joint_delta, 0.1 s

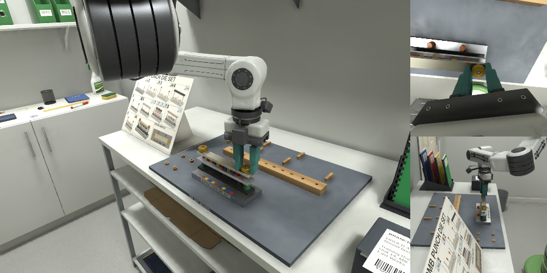R joints -72 83 106 133 -74 -84 100, 597 34 113, -1 0 -100, 29 -96 0, 30. Torso joints 482. Base. Camera 169 -333 443, 58 71 -40, 75 -66 -7

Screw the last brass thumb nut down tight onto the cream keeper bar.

R500500501500500501504507
